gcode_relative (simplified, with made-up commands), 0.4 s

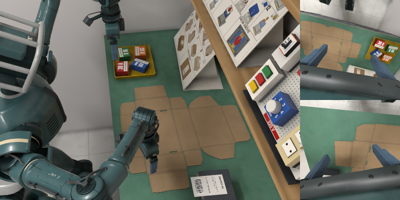R 433 -174 960, 1 1 -100, -30 95 1, 110. L 366 198 1163, 0 0 -100, 0 100 0, 110. Base. Camera 344 -842 1946, 11 69 -72, 99 -15 0

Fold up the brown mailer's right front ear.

T2 G91 G1 X34.6 Y-1.8 Z-5.5 A-0.7 B-1.0 C-2.5 S110.0
